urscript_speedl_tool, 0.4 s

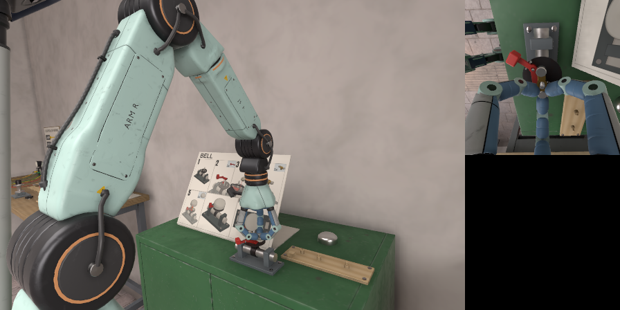R 52 313 663, 0 100 0, 94 0 33, 9, tips 0 -13 132, 12 6 132, -10 6 132. Base. Camera 387, -1 13 99, 100 7 0

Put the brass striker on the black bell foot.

speedl(in_tool([0.000, 0.000, -0.001, 0.00, 0.00, 0.00]), a=5)
rq_move(230)
set_thumb([0.000, -0.016, 0.004])
set_index([0.017, 0.013, 0.008])
set_middle([-0.012, 0.007, 0.003])
set_base([0.000, 0.000, 0.000])
